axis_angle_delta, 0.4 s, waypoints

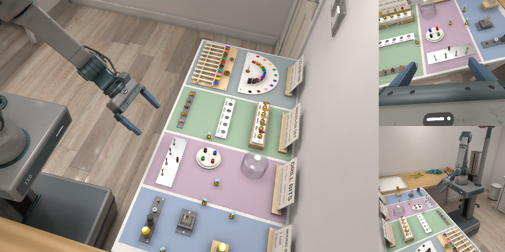R 492 168 145, 75 -13 -65, -19 -98 -3, 110. Base. Camera 720 -396 877, -10 61 -79, 97 23 6

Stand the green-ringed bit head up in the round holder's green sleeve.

position: 1.8 -0.8 -2.0; rotation: -0.45 0.81 -0.37 2.8
base: 0.0 0.0 0.0
